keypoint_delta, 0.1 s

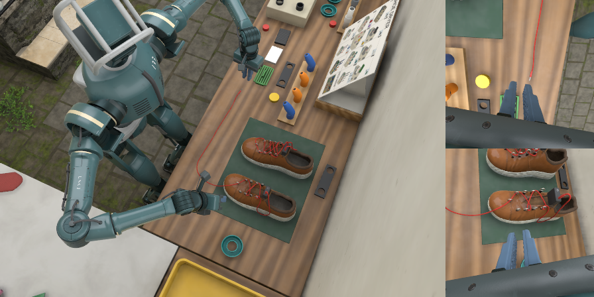R -34 1219 383, 51 80 31, 85 -43 -29, 12. L 73 1243 909, -2 99 -10, -83 4 56, 13. Base. Camera 1392, -2 90 43, 100 2 0

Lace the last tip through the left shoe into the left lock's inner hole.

R494504492502493512501496506 L490510515503501517503503516 B500500500
